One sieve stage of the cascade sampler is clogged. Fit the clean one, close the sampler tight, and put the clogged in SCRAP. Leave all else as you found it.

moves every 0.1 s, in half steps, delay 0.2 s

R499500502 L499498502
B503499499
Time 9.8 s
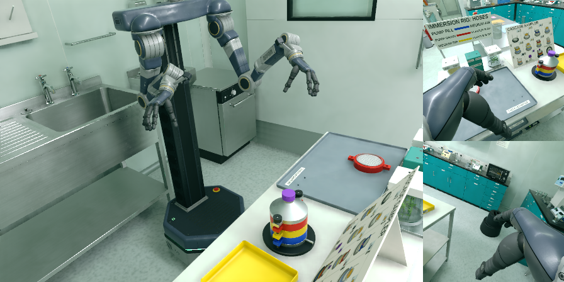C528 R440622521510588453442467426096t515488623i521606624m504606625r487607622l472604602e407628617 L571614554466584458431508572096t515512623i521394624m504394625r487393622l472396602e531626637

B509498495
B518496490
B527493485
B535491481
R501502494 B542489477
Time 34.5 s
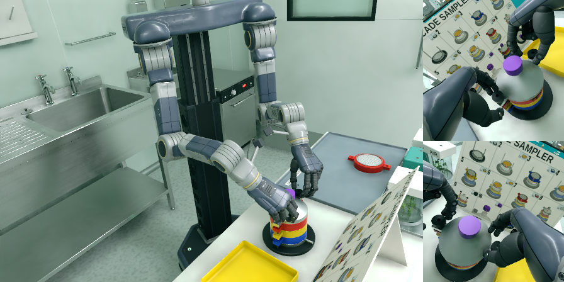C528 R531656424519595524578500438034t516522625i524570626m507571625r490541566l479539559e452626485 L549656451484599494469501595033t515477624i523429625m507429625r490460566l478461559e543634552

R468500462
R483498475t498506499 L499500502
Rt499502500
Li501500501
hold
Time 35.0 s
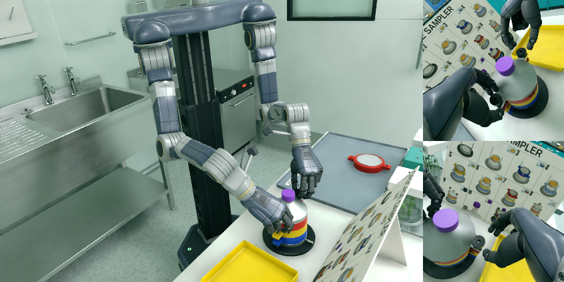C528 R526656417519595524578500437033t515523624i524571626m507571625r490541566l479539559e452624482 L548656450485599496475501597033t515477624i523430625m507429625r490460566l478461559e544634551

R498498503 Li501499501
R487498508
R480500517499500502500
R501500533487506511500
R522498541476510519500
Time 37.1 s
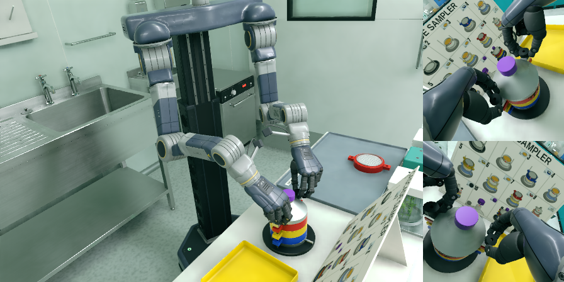C528 R527656424509599513582500443016t515532624i524564625m506563624r490541563l479540557e451627486 L548656450486599494464500593018t515469623i523436625m507435625r490460565l479461559e543634551

R499498502500464500500m500497499l500500498 L500496503500464500500t504473489i498515495m500514494r500500497
R502498501500464500500t501506499i499495499m500498499r500501497l500500498 L500496503500464500500t504475490i498514496m500513495l501499498
R502498501500464500500t501504499i499496499l500500498 L498498503500462500500t503477491i498512496m499512496r500500497l500499498
R500498503501464498500t501503499i499497499m500499500l500501499 L498500503500462500500t502480493i498510497m499510497l500500498
R500498503501464498500r500501500 L499498502500464500500t502484495i498508498m500508498r500499497l500500498
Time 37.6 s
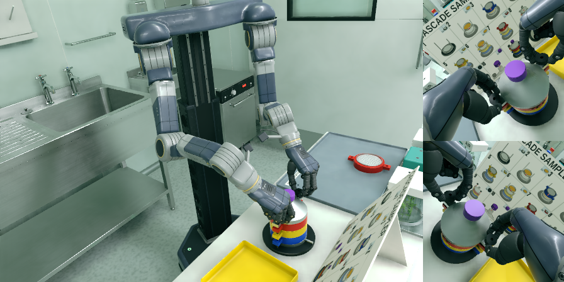C528 R527656424504599515597500474018t514531624i524564626m506563625r490541559l479540554e452621478 L548656450488599490434500576016t515468623i524437625m506437624r490460561l479460555e541634549

R499496502500472500500r500500501l500500501e507474470 L499496502500472500500t501488496i499506498m500506498l500499498e504494481
R499492502 L499494502t501491497i499505498m500505498r500499498
R499492502500498500500r500500501 L499492502t500494499i499504499m500503499r500499498
Rt501504499i499496499 Lt500493498i499505499m500504498l500499499
Rt501505499 Lt501488497i499507499m500505498r500499499
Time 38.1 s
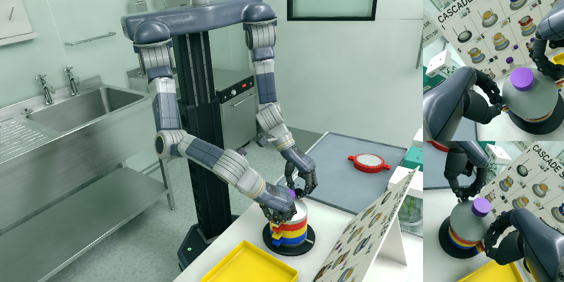C528 R527655424501599516600500497019t515530624i524564626m506563625r490541559l478540554e454617473 L548655450491599487419500558017t516469623i524436625m506436625r490459557l479459552e541633546

Lt501489497i499506498r500498499
Lt501488497i499507498m500506498
R500494503 L500494503t500490497i499506498
R500486503 L500486503
R496480505 L497480508m501505498
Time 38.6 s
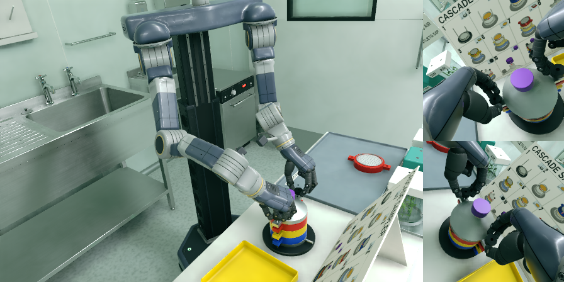C528 R527655424501599516600500497018t515530624i523564626m506563625r490542560l478540554e454617473 L548655450491599487419500558017t515469624i524436625m506437625r490457556l478459551e541633546

R490476507 L491478513500502500500t500490498
R473482517500504500500 L476484532500506500500
R449492532500510500500 L457494558500512500500
R428500544500514500500 L446510574500518500500t501491498i499504499m500504499
R416504550500516500500 L443528575500522500500t501493498i500503499m500503499
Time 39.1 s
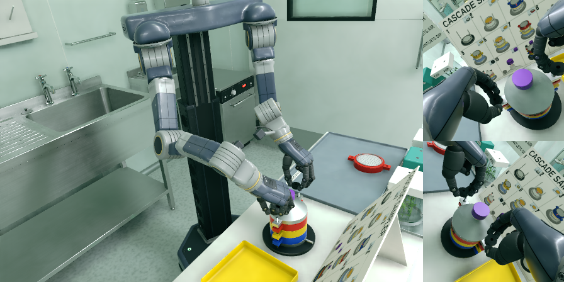C528 R523651426501599516600500495018t515530624i523564626m506563625r490542560l478540554e449621477 L544651455490599487421500561018t515470624i523437625m507437625r490457556l478459551e540634551

R419520550502518501500t501506499i500495499m500498499r500500499 L455554561500522500500t501495499i500502500m500502500r499501501l500500501
R428542544502518501500m500497499l501501499 L472580539500522500500t500497499r500501502l501500502
R446566533502518501500r500501498 L486598519500522500500t500498499m500501499r500501503l501501503
R469586519500518503500t501505499i499496499m500498499 L497602508500520500500i499502499r500501503l501501503
R487594511499518502500t501504499i499497499m500500499r499500500 L502590501500516500500t500498500i499501500r500501503l500501503
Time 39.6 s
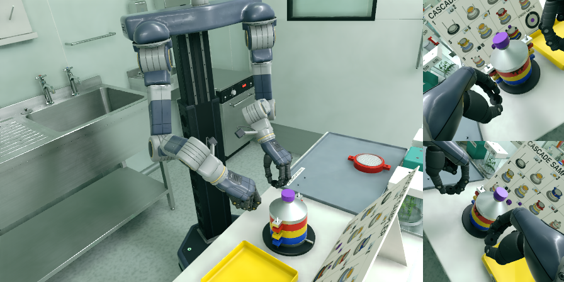C528 R501659439505599515597499476018t515530624i524564626m506563625r490542559l479541553e441633499 L532668470488599490436500577019t515471624i524436625m507436626r490458558l479459553e539636571

R496594505500516500500t501503499i499498499r500499501l500499501 L502568501500510500500t500495499i499502499m500502500
R499582502500512500500r500499502l500499502 L500546503500506500500t501490498i499504499m500504499l501500500
R499560502499508502500t501505499i500497499m500499500r500499502 L502530501t501489497i499505498r500499498l500499498
R500538503t501509499i499495499m500497500r500500501 L502516501t501491498
R500524503t502513497i499492498m500495499r500501499l500500499 Lt501493498i500504499r500499497l500500498
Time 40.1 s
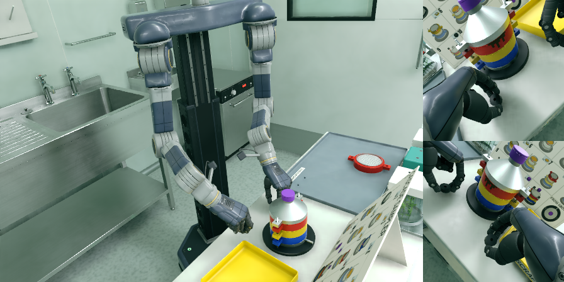C528 R499682439506599515593500464019t515530624i524564625m506563624r490541560l478540555e441635509 L532685471487599492444500583018t515470624i523436625m507436625r490458560l479460555e538636575

R500514503m500495498r500501497l500501498 Lm500502499l500499498
Rt501506498i499495499m500498499 Lr500499498
R499502502t500505499i499496499m500499500l501501498
Rt500504499i499497499m500500501l501500500 Lt500491498i499505499m499504500l500500499
Rt500504499m500501501r500500501 Lt501490497m499505499
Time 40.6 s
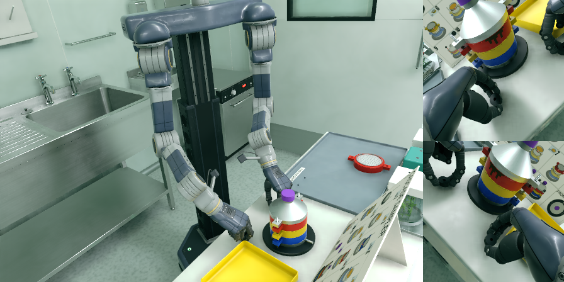C528 R499686440506599514593500464018t515530624i524564626m507562624r490542558l478541553e441635509 L532686471487599491444500583018t515470624i524436625m507436624r490457557l478458552e538636575

Rt500502499i500498499 Lt500495498i499503499m500502499
Rt500501500i500500501m500500499r500500499l499500500 Lt501500500i500499500m501500500l500500501
R499500502t500499500i500502500m500502500r500500499 L502500501t500502500i500498500m501498500
R499498502t500498500i500503500m500503500 L499498502t500502500i500497500m500496500
R499488502t500496500i500504499m500504500l501500500 L499488502t500503500i500496500m500495500
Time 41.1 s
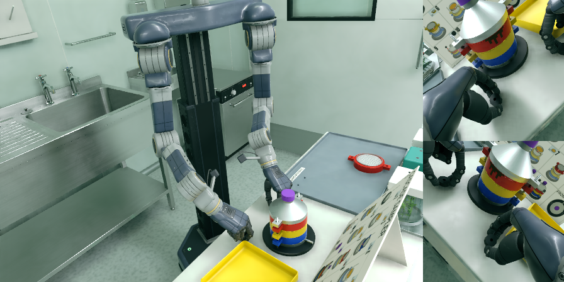C528 R499686440505599514593500464020t515529625i524565626m507563624r490542558l478541553e441635509 L532686471488599491444500583020t516471624i524435625m507437624r490457557l478458552e538636575

R499472502t500491500i500507500m500509501r500500502l501500501 L499470502t500508500i500492500m500491500r500501502l500500501
R497450498495500496500t500485500i500514500m500516501r500498503 L499448502498502499500t500516500i500485500m500484501l501501503
R489430492488496496500t500479500i500520500m500522501r500497504l501498503 L496428505500506497500t500522500i500479500m500478501r500503504l501502505
R483416485484494495500t500476500i500524500m500525501r500498504l501498503 L494412508500508493500t500525500i500476500m500475500r500502504
R480408480478492493500t500475498i500521500m500525500r500500502l500499502 L494400508502510491500t500524499i500477499m500477500
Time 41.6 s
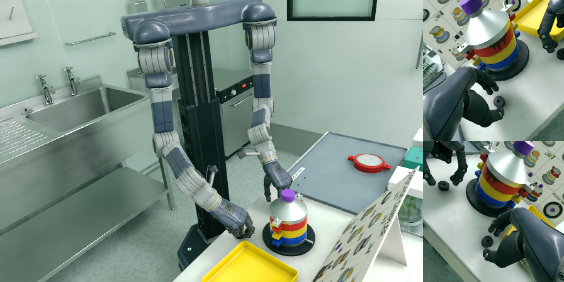C528 R498676438507599510594497465054t515513625i524581626m507581625r490540561l479540554e441635510 L532675471488599491445501584055t515488624i524418626m507417625r490459559l478460555e538636575

R478410469476490492500r500500502l500500502 L493398510503512490500r500500502l500500502
R476418455473490493500i500507498r500500502 L491398508503512490500i500494499r500500502
R476432438472490491500l500500502 L494398505503512490500r500500502
R480452423473490493500i500503499r500501501l500500502e483486448 L494396501503514490500t500501500r500500502l501500501
R482470413474490491500r500501501 L498414479501514488500r500500502
